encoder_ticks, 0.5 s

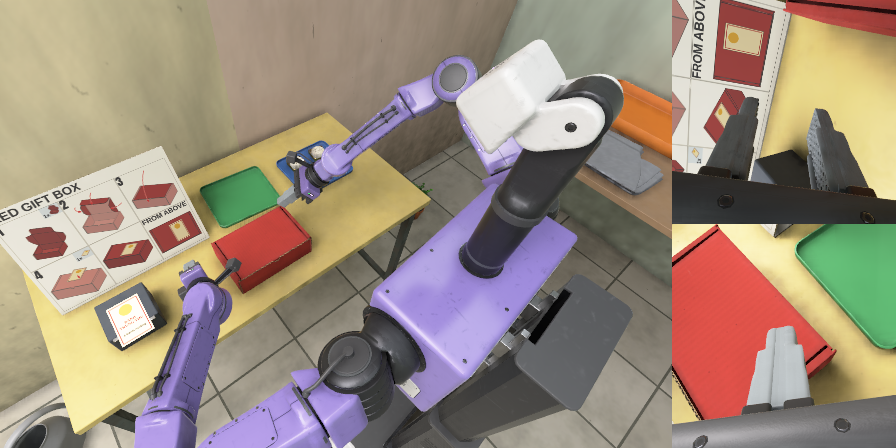R joints 122 15 34 100 -13 1 137, 576 2 144, 42 57 -70, 80 -59 0, 0. L joints 67 83 89 123 15 40 -30, 547 306 129, 79 -15 -60, -61 1 -80, 41. Torso joints 754. Base. Camera 7 381 940, 41 -44 -80, -69 -72 4
3431,2215,2432,3183,1901,2059,3608,0,2813,2988,3065,3445,2218,2499,1706,41,754,0,0,2048

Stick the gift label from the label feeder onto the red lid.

3432,2214,2432,3183,1902,2058,3608,0,2889,3221,2826,3422,1438,2284,2438,41,754,0,0,2048
